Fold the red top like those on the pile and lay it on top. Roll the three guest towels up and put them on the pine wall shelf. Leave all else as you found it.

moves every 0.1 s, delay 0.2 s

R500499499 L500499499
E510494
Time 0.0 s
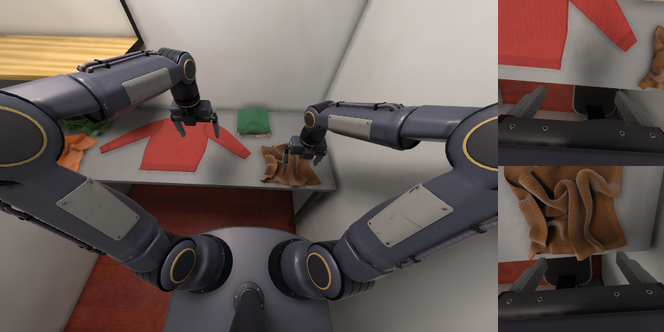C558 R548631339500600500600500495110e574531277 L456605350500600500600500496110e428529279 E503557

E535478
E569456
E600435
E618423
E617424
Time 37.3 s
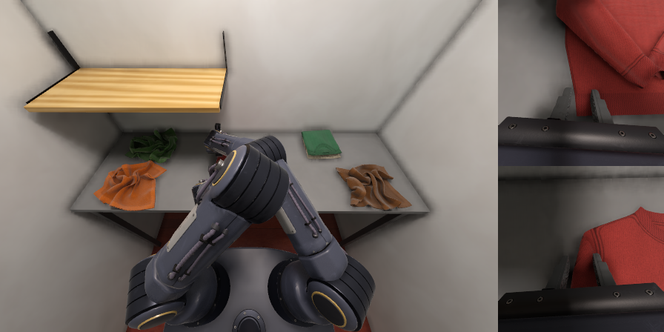C552 R461661402495584555600500510036e508574316 L467661342506584555600499491030e499548281 E500552

R504503498499500500492 L502502499499500501495e502502499
R504503499 L503502499e502501499
R504503498499500500493 L503502499499500500496
R506503498 L503501499
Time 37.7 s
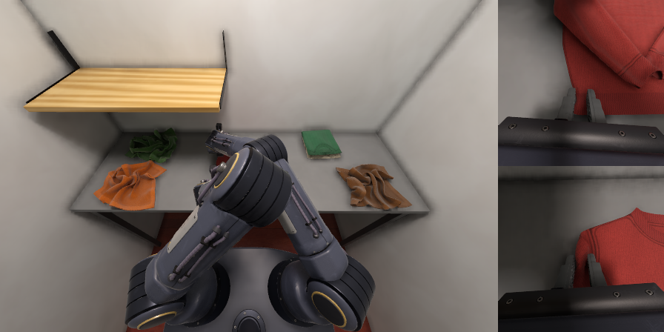C552 R463661403495584555600500510019e508573317 L469661342505584555600500491017e500548280 E500552

R505503498500500500494 L503502499500500501494
R506503499499500500494 L504502499500501501494
R504503498 L504501499
R504503499
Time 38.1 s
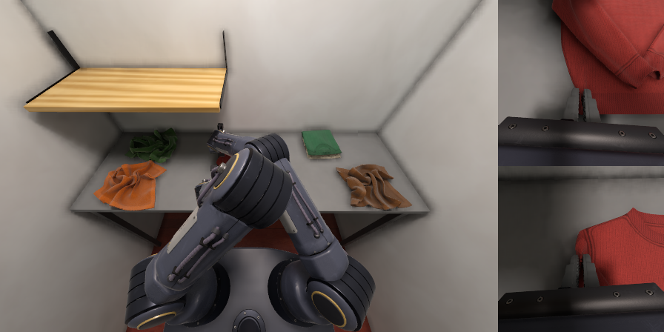C552 R465660402494583555600500510004e509572317 L470661342505584555600500491005e501549279 E500552

hold
hold
hold
hold
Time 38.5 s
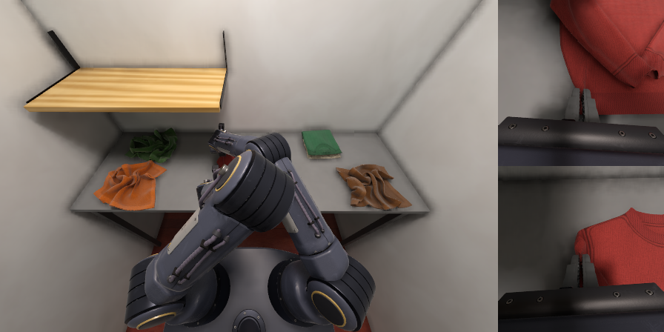C552 R465660402494584554599500510004e510572317 L471661342505584555600500490005e501548278 E500552

R502499499500500502500 L501499500500500502500
R503495499500500504500 L501496500500500504500
R504491499500500505500 L502494499500500506495
R503489498500500506500 L502493498500500506500
R504488498500500507500 L503492498500500507500
R505488499500500508500 L504492499500500507500
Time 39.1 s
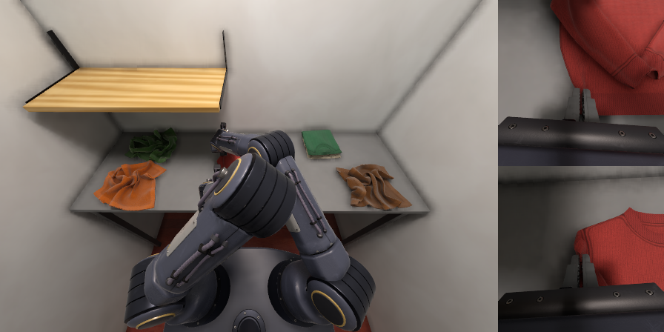C552 R466658402489583554599507510004e514569316 L471659342499584554599507490004e501547274 E500552

R507489500500500508500 L505493500500500508500
R509489500500500508500 L506493500500500508500
R510490499500500508500 L507494499500500509500
R511490499500500509500 L507494499500500509500
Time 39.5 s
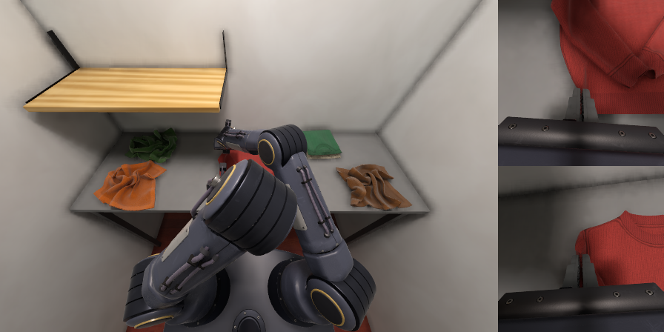C552 R469654402480581554598518510004e521564317 L473656342490584554598518490003e498543269 E500552

R513490499500500509500 L508494499500500509500
R515492499500500509500 L509495499501500509500
R515494499500500510500 L509496499501500509500
R516495499500500510500 L510497499500500510500e498499503
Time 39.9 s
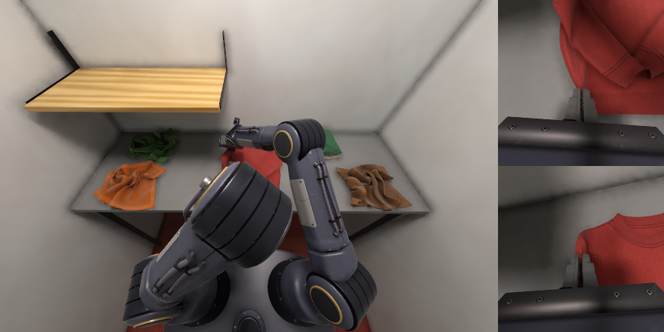C552 R474650402470578554595530510004e531560318 L476654342480581554595530490002e497542267 E500552

R516497499500500509500 L509498499500500510500
R515499499500500509500 L509499500500500509500
R515501499500500510500 L509500499500500509500
R514502499500500510500 L508501499500500509500
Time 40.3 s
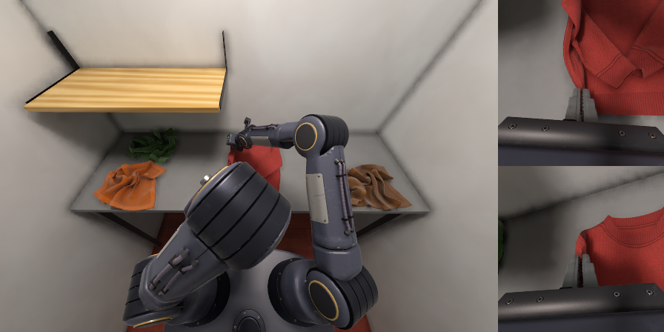C552 R481649402460574554590542510004e543560320 L480653342469578555590543491002e497542267 E500552

R513504499500500509500 L507502499500500509500
R511505499500499509500 L507502499500500509500
R509506499500499509500 L506503499500500509500
R509506499500500509500 L505504499500500509500
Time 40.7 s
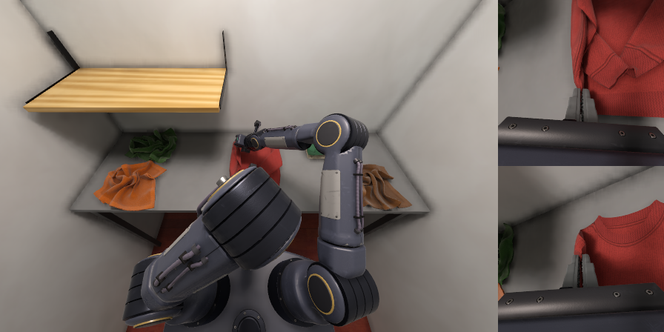C552 R485650402451568554584553510004e557564323 L483654342460574554585553490002e501545268 E500552

R506507499500500508500 L503504499500500508500
R505507499501500507500 L502504499500500507500
R503507499501500507500 L502504499501500507500
R502507499500500507500 L501504499501500507500
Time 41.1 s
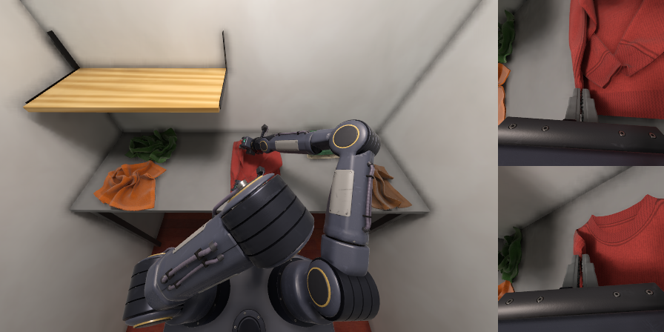C552 R489653402443562554577562510004e568572325 L485656342452569554578562490002e506550268 E500552

R501506499500500506500 L500504499500500506500
R500505499500500505500 L499503499500500505500
L499502499
hold
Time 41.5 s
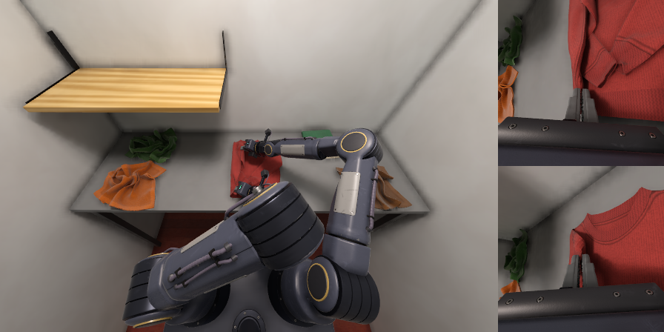C552 R490656402438557554572569510004e575580326 L485657342446564555572569491002e510554268 E500552

hold
hold
hold
hold
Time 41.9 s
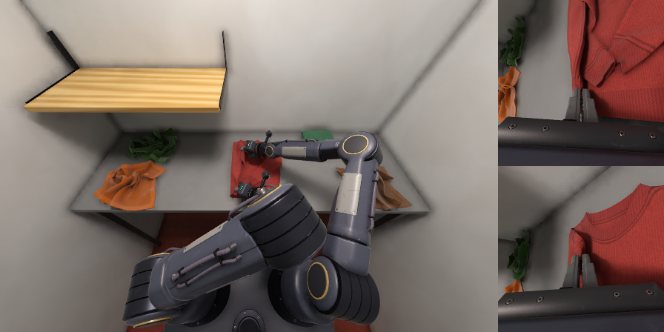C552 R490657402437556554570570510004e576581327 L485658342445563555570570491002e510555268 E500552

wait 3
R503499499
R505499499
R507499499
R506499499500500500524 L499499500500500500526
hold
hold
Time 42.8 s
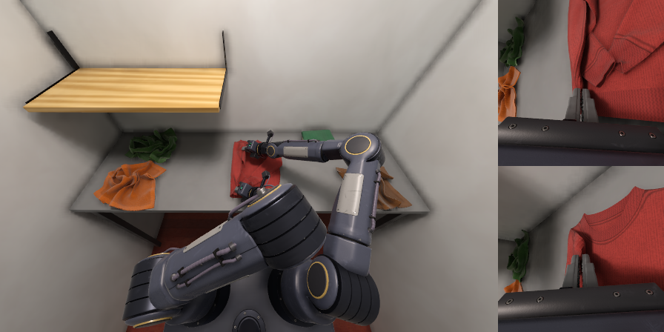C552 R492657402437555554570570510004e578582326 L485658342445563555570570491002e510555268 E500552

L500500499
hold
hold
L500502499
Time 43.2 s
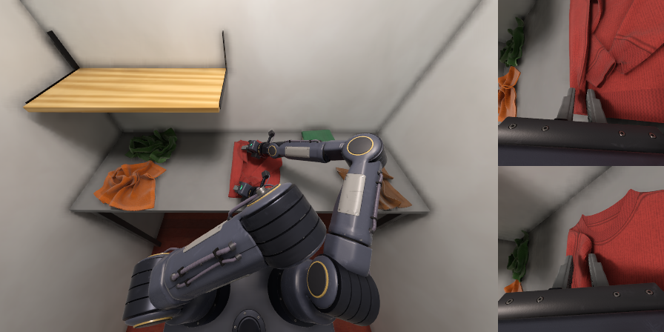C552 R493657402437556554570570510028e579582326 L485657342444562555570571491027e510555268 E500552

hold
R500499499 L501502499
R503499499 L503502499
R506498499 L506501499
R507497499 L508500499
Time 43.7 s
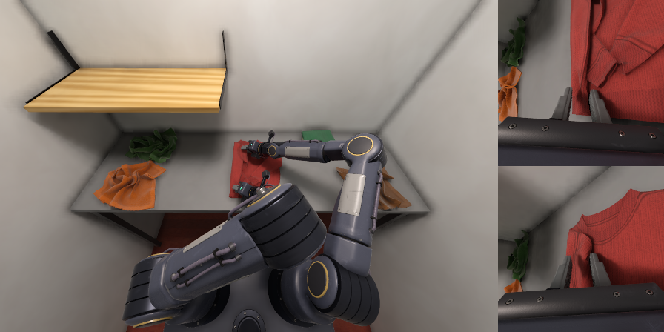C552 R494657402437556554570570510028e579582326 L486657342444562555570571491027e510555268 E500552

R507496499 L509499499
R507495499 L508496499
R507492499 L508493499
R507488499 L508489499
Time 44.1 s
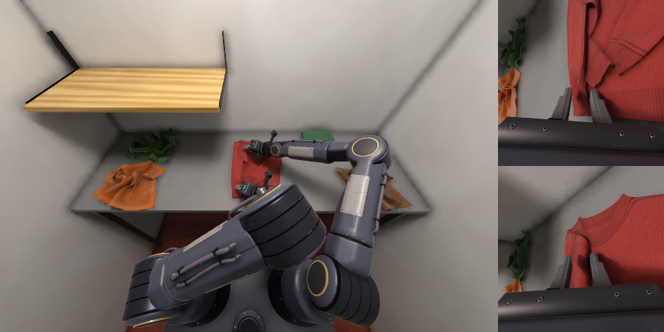C552 R497655402437556554570570510028e582582324 L489657342444562555570571491028e510554268 E500552

R507486500 L507487499
R504490500 L504490499
hold
hold
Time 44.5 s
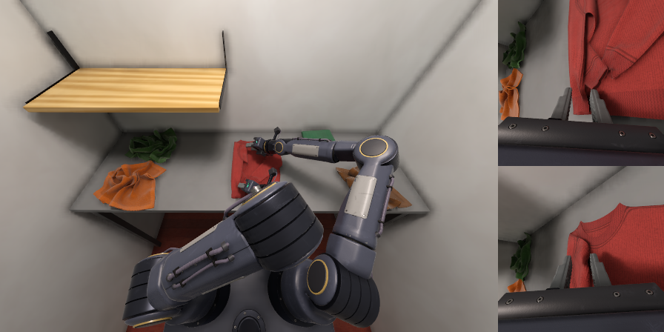C552 R499651402437556554570570510028e585580322 L492652342445563555570570491028e508552267 E500552

hold
hold
R516497494499500497500 L494495502500499496500
R532495489498499493500 L489491505499499492503
R541493486498499491500e522486480 L487489507499499490500
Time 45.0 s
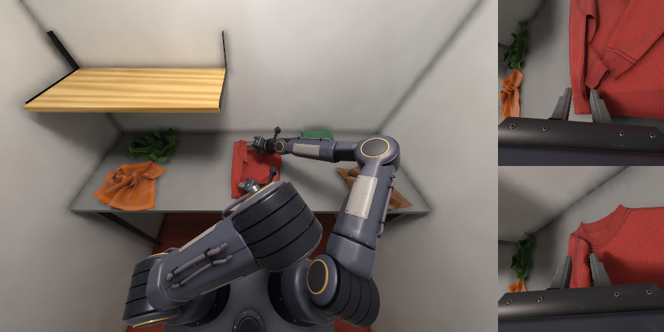C552 R501651401438557554571569509028e586580321 L491652342445564554572569491028e507551267 E500552

R539494485498499491500 L488489509499499490505
R538494485498499491500 L490490510499499490500
R535494485497499491500 L491490510499500490500
R534495484497499491500 L493491510499500490500
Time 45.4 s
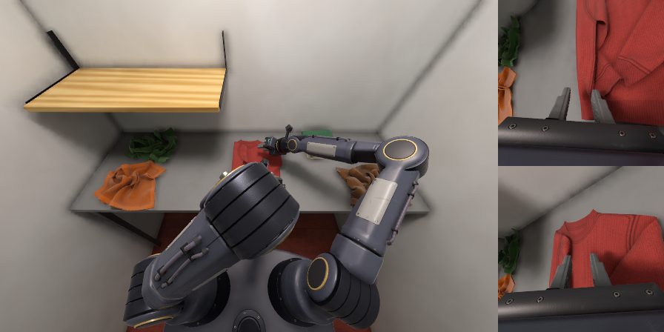C552 R520648395446567551580559509028e595573313 L486647347455573552582557491033e497543270 E500552

R532495483497498491500 L494492510499499489503
R530496483497498491500 L496493511499499489500
R527497483497499491500 L497494512499499490500
R523497483498499490500 L499496512499499490500
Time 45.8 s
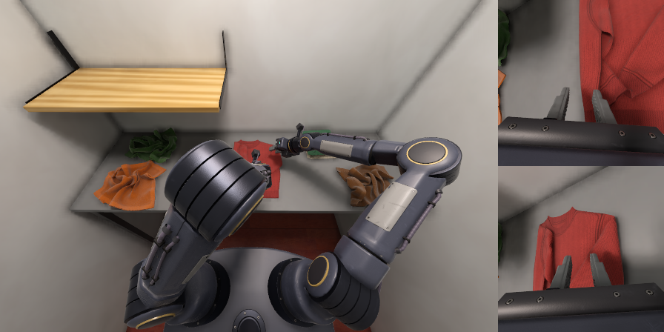C552 R532647389452574547586550508028e599567305 L484644351465579551589545491036e487538274 E500552

R521498482498499490500 L500498513499499490500
R517498481497499491500 L501499513500500492500
R514499481497499491500 L503500515501500493500
R511499480498499492500e495486489 L506500517501500493500
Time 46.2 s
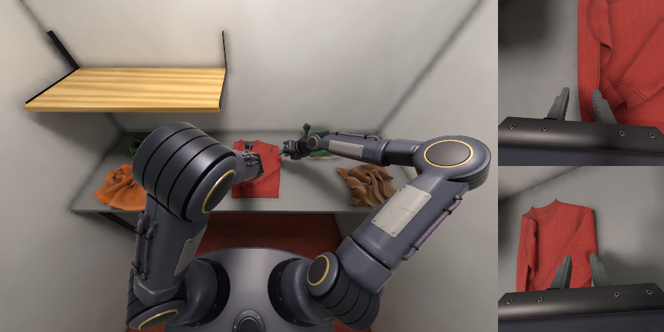C552 R542646381463582544592537508028e598559298 L485644357476583550594532491036e480536279 E500552

R508500479499500493500e495485488 L507500518501500494500
R507501476500500493500e493483487 L509500520501501494500
R507500474500500493500e490481486 L511501520501501494500
R507500472500500492500e489481484 L512501522501500493500
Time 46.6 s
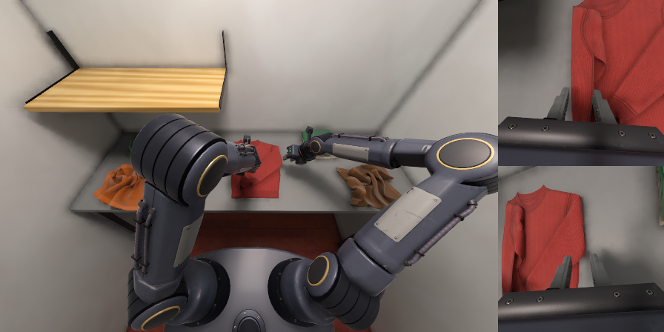C552 R545647374471586543595529508028e596553293 L488644364482584551596525491036e477537284 E500552

R506500471500500492500e488482484 L514501522501500493500
R505501471500500493500e487483484 L515501522500500493500
R505501471499500493500e487484485 L516501522501501494500
R505501473499499493500e487485486 L516501521501501494500
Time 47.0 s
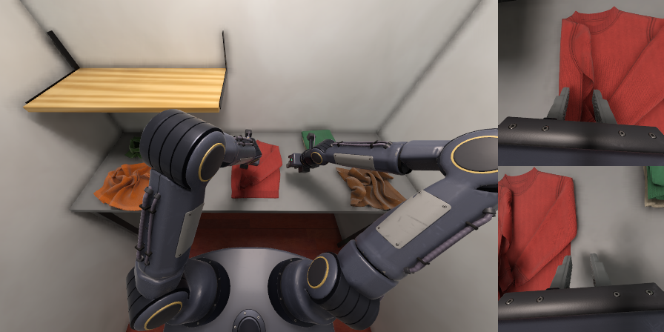C552 R548647361481588543598517508028e591544286 L494645375491586551598515491036e475540292 E500552

R505500474500499493500e487486487 L517501520501500494500
R504501476500500493500e488489489 L517501520501500493500
R502501479500500493500 L517501518501500493500
R502501483499500493500 L516501516501501493500
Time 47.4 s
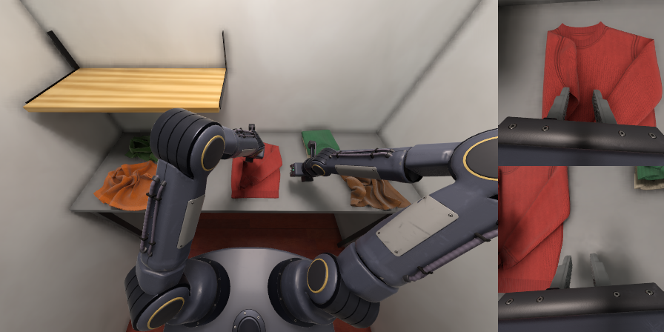C552 R550648352488590543599509508028e585539280 L501646382498585552599508491036e475544299 E500552

R501501487500500493500 L516501514501500494500
R500501490 L515502512501500496500
R498501493 L515502511501501498500
R496501494 L515502510502501500500
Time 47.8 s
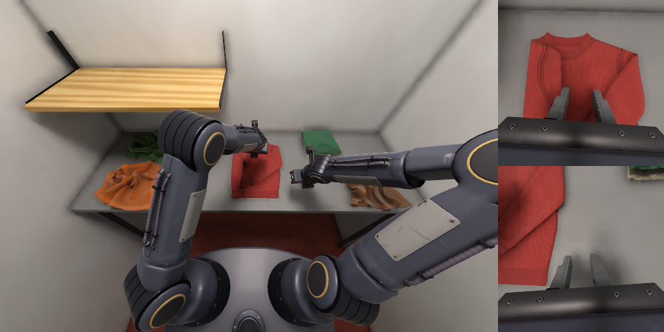C552 R551648347496590543600500508028e582536278 L508646389505585553600500491036e475548303 E500552

R494502494 L516502510
R492502494501500500500 L517503509502500500500
R491503495 L516503510502500499500
R488503495 L517503509
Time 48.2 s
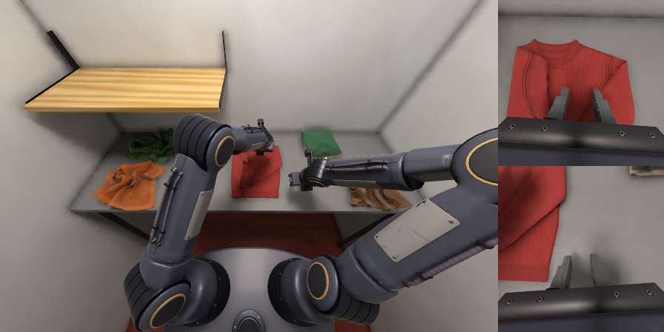C552 R549649345496590543600500508028e581536278 L514648393505584555600500490036e479553306 E500552

R488503496 L517503509502500500500
R486503496501500500500 L517504508502501500500
R485503496 L518504507502501499500
R483504496 L518504507502500499500
